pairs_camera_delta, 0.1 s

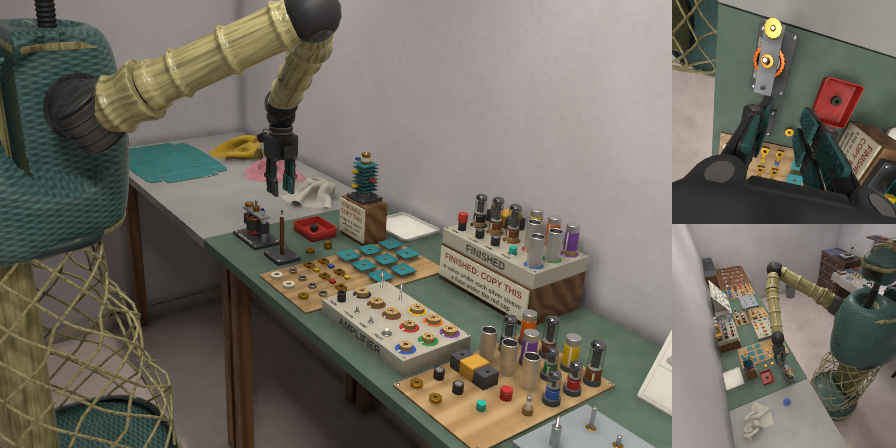R -152 -103 1939, -4 92 38, 85 -17 49, 36. Base. Camera 819, 2 -92 -38

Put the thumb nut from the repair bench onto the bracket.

position x=+44 y=+13 z=-27 rotation rx=-0.1 ry=-1.0 rz=-1.0 | base forward=+0 left=+0 turn_left=+0.0
